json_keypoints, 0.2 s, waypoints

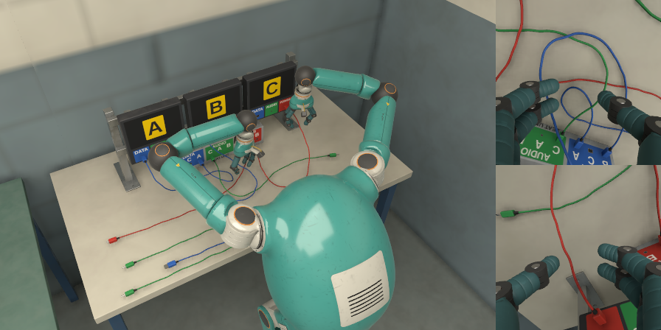R 480 -230 1000, 11 -4 -99, 40 91 1, 40, tips 0 -29 145, 12 28 146, -12 28 146. L 418 58 949, 12 4 -99, -41 91 -1, 40, tips 0 29 145, 12 -28 146, -12 -28 147. Base. Camera -608 568 2087, 63 -33 -70, -48 -88 -2
{"right": {"points": [466.2, -224.4, 1119.1, 467.9, -257.0, 999.9, 491.9, -202.5, 1000.2], "thumb": [0.0, -28.6, 145.1], "index": [11.5, 28.1, 146.4], "middle": [-11.5, 27.9, 146.3]}, "left": {"points": [404.5, 53.0, 1067.7, 406.2, 85.1, 948.3, 430.5, 30.4, 949.0], "thumb": [0.0, 28.9, 145.3], "index": [11.5, -27.7, 146.1], "middle": [-11.5, -28.3, 146.6]}, "base": [0.0, 0.0, 0.000]}

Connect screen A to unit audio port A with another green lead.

{"right": {"points": [442.7, -209.3, 1111.3, 439.3, -241.2, 991.8, 470.5, -189.9, 992.3], "thumb": [0.0, -28.6, 145.0], "index": [11.5, 28.6, 146.3]}, "left": {"points": [391.3, 112.3, 1062.8, 388.0, 144.9, 943.5, 419.1, 94.0, 943.7], "thumb": [0.0, 29.0, 145.1], "index": [11.5, -27.8, 146.1], "middle": [-11.5, -28.4, 146.6]}, "base": [0.1, 0.0, 0.000]}
